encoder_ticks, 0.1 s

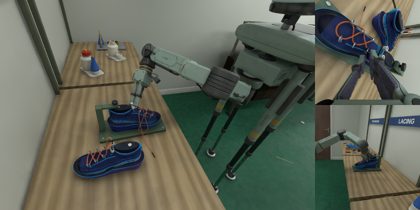R joints -19 116 91 103 101 108 161, 747 -166 127, 51 47 -72, 66 33 68, 10. Torso joints 602. Base. Camera 960 341 577, -43 -64 -64, -87 48 10
1834,3373,3083,3219,3199,3279,3876,10,602,0,0,2048

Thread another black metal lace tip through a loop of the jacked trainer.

1834,3373,3082,3219,3199,3279,3876,0,602,0,0,2048
